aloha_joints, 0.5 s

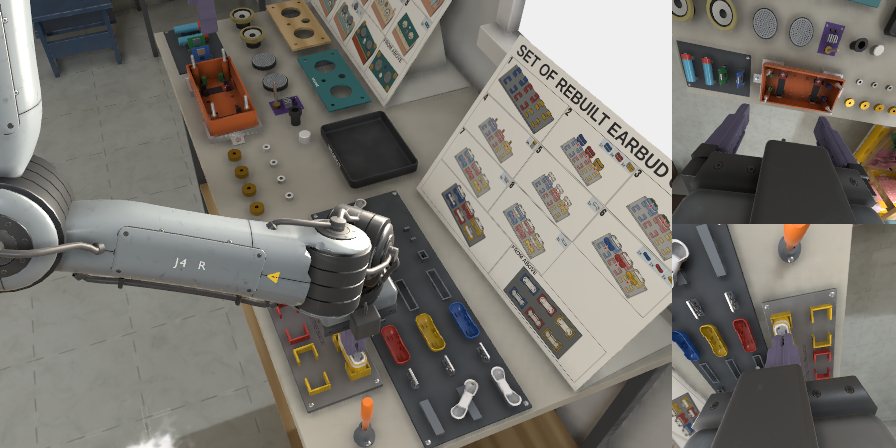R joints -20 19 13 90 -54 -63 135, 267 -383 812, 0 0 -100, -100 0 0, 3. L joints -33 -1 2 126 11 -93 -13, 240 270 945, 0 0 -100, 0 -100 0, 94. Torso joints 627. Base. Camera 87 -785 1552, 24 61 -75, 93 -36 0
[-0.582, -0.012, 0.033, 2.196, 0.189, -1.615, -0.223, 1.00, -0.348, 0.324, 0.228, 1.571, -0.946, -1.095, 2.348, 0.03, 0.627, 0.000, 0.000, 0.000]

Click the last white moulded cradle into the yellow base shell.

[-0.583, -0.011, 0.033, 2.201, 0.189, -1.619, -0.222, 1.00, -0.350, 0.320, 0.233, 1.580, -0.951, -1.108, 2.349, 0.07, 0.625, 0.000, 0.000, 0.000]
